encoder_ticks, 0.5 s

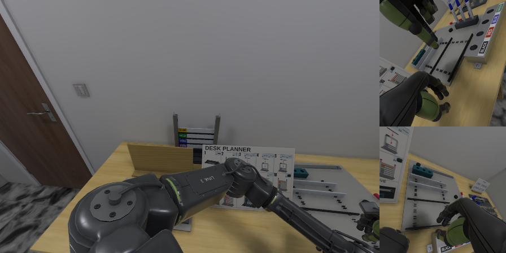R joints 71 28 -73 80 49 -64 40, 625 -108 173, 0 1 -100, 97 23 1, 11, tips 14 34 125, 24 60 126, 6 60 125, -10 41 66, -22 40 59. L joints 72 1 -98 76 36 -82 98, 527 -64 79, 0 1 -100, -98 -22 0, 12, tips 15 -33 124, 24 -60 125, 6 -60 125, -10 -40 66, -21 -39 60. Torso joints 464. Base. Head 53 31. Camera 79 70 675, 51 68 -52, 80 -60 0
2855,2372,1217,2961,2609,1318,2505,11,14,34,125,24,60,126,6,60,125,-10,41,66,-22,40,59,2866,2055,936,2912,2460,1119,3158,12,15,-33,124,24,-60,125,6,-60,125,-10,-40,66,-21,-39,60,464,0,0,2048,2651,2406

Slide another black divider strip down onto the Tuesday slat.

2855,2369,1218,2948,2614,1324,2496,11,15,34,125,24,60,126,6,60,125,-10,41,65,-22,40,59,2864,2049,937,2898,2462,1125,3152,12,15,-33,124,24,-60,126,6,-60,125,-10,-41,66,-21,-39,60,464,41,-46,2102,2650,2406
